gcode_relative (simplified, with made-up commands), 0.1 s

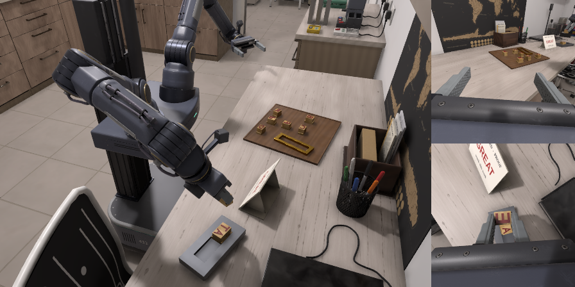R 480 -497 895, 32 38 -87, 86 -50 10, 27. L 326 445 888, 71 -70 -7, -70 -71 -5, 110. Base. Camera 643 -1007 1450, -27 75 -60, 95 32 -1

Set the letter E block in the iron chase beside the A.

T1 G91 G1 X-2.9 Y-14.0 Z-16.2 A0.2 B-0.4 C2.4 S0.0
T2 G91 G1 X-0.1 Y-0.4 Z0.2
